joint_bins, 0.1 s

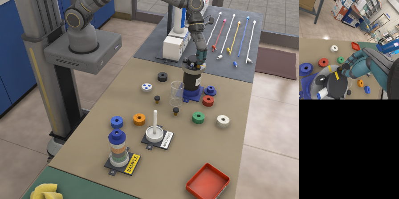R joints -3 44 5 64 -42 63 83, 631 -29 201, 0 0 -100, 51 -86 0, 17, tips 12 24 104, 18 53 106, 4 53 105. Torso joints 522. Base. Camera 778 -1001 830, -26 70 -66, 93 36 1

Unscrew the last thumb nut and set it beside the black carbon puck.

146 122 143 141 133 104 89 6 128 129 127 128 128 128 128 128 128 128 128 128 128
